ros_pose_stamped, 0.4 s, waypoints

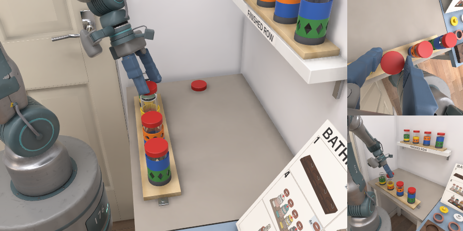R 281 184 155, 35 -24 -90, -30 -94 13, 53. Camera 509 -570 639, -16 79 -59, 99 16 -5
pose: {position: {x: 0.2807, y: 0.1837, z: 0.1549}, orientation: {x: 0.966, y: -0.138, z: 0.196, w: 0.096}}
gripper: {position: 0.0531}

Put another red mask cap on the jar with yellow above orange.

pose: {position: {x: 0.2811, y: 0.1840, z: 0.1521}, orientation: {x: 0.967, y: -0.139, z: 0.192, w: 0.092}}
gripper: {position: 0.0425}
